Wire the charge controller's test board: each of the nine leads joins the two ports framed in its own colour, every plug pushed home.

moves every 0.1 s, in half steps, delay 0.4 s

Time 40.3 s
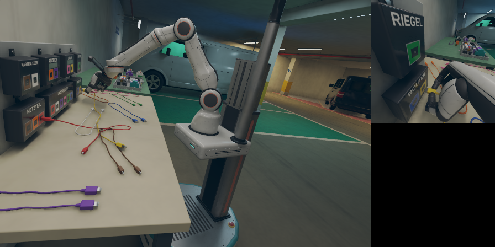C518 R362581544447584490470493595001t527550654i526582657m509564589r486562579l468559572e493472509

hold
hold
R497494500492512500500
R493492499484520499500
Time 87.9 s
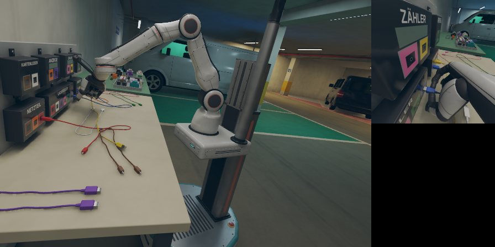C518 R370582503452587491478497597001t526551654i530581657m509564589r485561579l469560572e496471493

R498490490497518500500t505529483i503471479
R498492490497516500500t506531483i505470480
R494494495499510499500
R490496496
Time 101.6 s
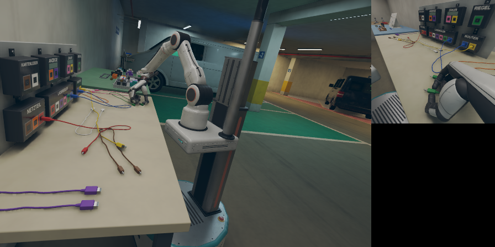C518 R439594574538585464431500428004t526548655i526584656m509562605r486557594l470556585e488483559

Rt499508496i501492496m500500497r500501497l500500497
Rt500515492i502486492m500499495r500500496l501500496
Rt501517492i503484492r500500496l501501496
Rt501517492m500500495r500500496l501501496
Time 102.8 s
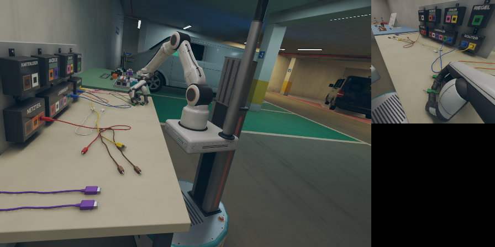C518 R439595574538585464431500428000t527551653i527579655m509562595r486558585l470557577e487483559

R482434461506490505500t500507498i501493497m500502498r499502498l500501498
R468434437509482508500t501509496i502492495l500501499
R458452422507476507500t501511495i502490494r499502499
R452472414504474504500t501512494i502488493
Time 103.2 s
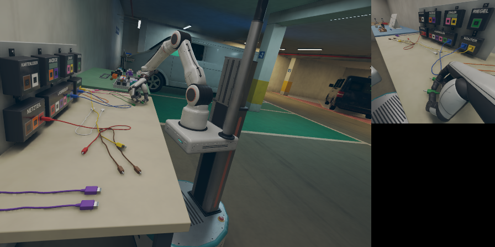C518 R439590574538585464431500428000t526551654i526579656m509563590r486558581l469559573e489482557

R449480411503474503500t501514493i502486492r500501500l501500501
R452486417500486503500t502516492i503485491
R458492425499506504500t502517492i503484491
R467496439499526504500t503518491i504482490
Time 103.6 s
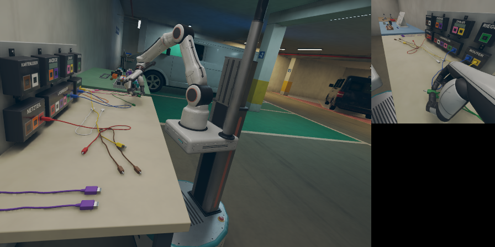C518 R431577561538589475443501418000t525552654i526580656m509564588r486560579l468560571e489474544

R472496451497540503500
R476496461499548501500
R481498465499550501500
R483498465499550501500
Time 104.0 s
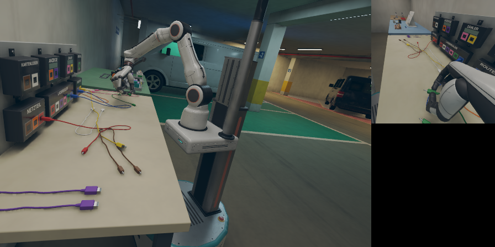C518 R421575544538590478446502416000t525552654i526580656m509564588r486561579l469560572e488471536

R482498467499550501500
R482498467499548501500
R482500467499548501500
R482500467501550501500
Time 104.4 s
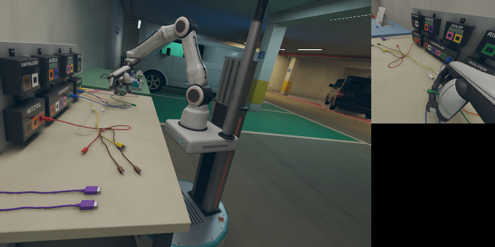C518 R415574534528590466421502439000t525551654i526579656m509564588r486561579l469560572e496466530

R482500467501550501500
R482500467500548503500
R481500465500550503500
R482500464502550504500
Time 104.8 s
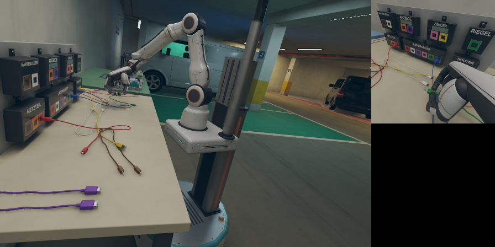C518 R410574526515589457404502471000t525551654i526579656m509564588r486561579l469560572e506461522

R480500462502548504500
R479502464502546504500
R479502464500542506500
R481502465503538506500
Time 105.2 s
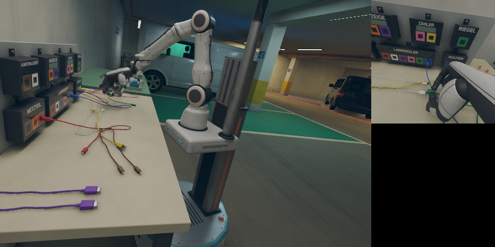C518 R404574518498589455400502508000t525551654i526579656m509564588r486561579l469560572e517459515

R481502465507534507500
R476500464510530507500
R478500465510528507500
R479500467507530507500
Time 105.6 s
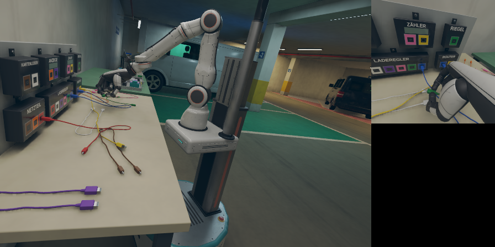C518 R399575512483589458407500536000t525552654i526579656m509564588r486561579l469560572e523458512

R478500468503534506500
R476502470500536506500
R476506470500536508500
R475506471502538510500
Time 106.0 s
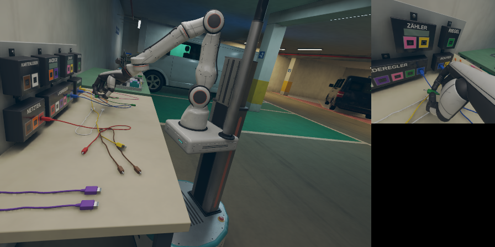C518 R393576504469590471420492560000t525552654i526579656m509564588r486561579l469560572e523458511

R475506471502542510500
R475508474500542508500
R472508477500540511500
R474508481500536511500
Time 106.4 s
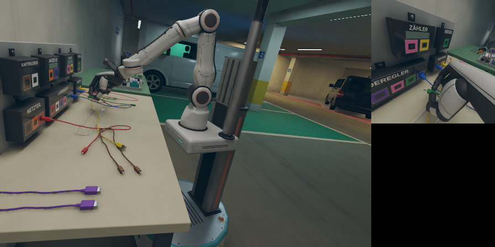C518 R388576499459589480437488577000t525552654i526579656m509564588r486561579l469560572e516459508

R481508485500528508500
R487506493500518506500
R491502497500510503500
R497500500500504503500t503517492i503484491
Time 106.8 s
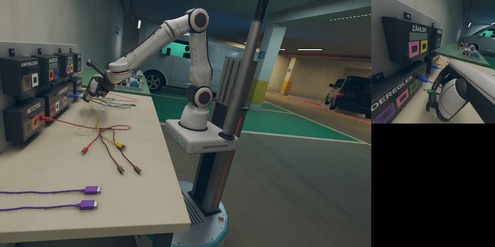C518 R382578494448586496466483592000t525552654i526579656m509564588r486561579l469560572e501463500

Rt502513495i502488494m500500499r500501499l500500499
Rt502508497i502492497
hold
Ri502492496m500500501l501500500
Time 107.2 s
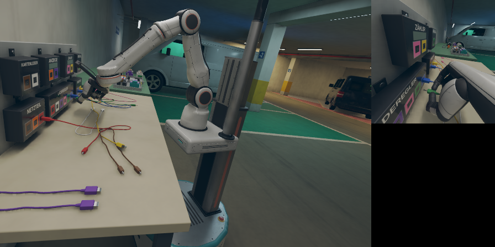C518 R379579492445583505482481597000t525552654i526579656m509564588r486561579l469560572e493467494

hold
hold
hold
hold
